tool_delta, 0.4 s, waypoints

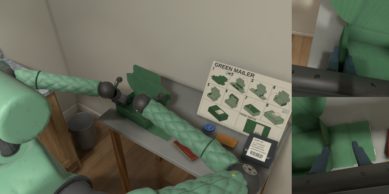R -3 928 983, 32 84 44, 77 4 -64, 53. L -175 975 1189, 43 76 48, 74 0 -67, 9. Base. Camera 1007, -5 63 78, 100 7 0

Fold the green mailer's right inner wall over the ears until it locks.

R500564544503443506500 L500500501500500500491 B500500500
